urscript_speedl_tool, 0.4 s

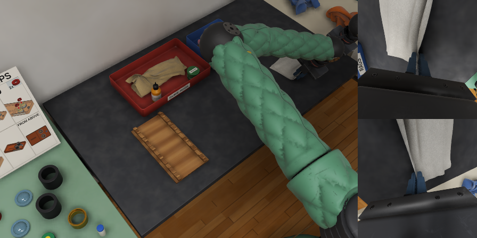R 614 1072 1123, -23 93 29, -58 -37 73, 2. L 470 1071 997, -24 93 29, 58 37 -72, 8. Base. Camera 1091, 0 81 59, 100 0 0

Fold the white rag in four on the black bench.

speedl(in_tool([0.000, 0.000, -0.002, 0.00, -0.01, 0.00]), a=5) # right
rq_move(199) # right
speedl(in_tool([0.000, 0.000, -0.002, 0.01, 0.01, 0.00]), a=5) # left
rq_move(200) # left
set_base([0.000, 0.000, 0.000])
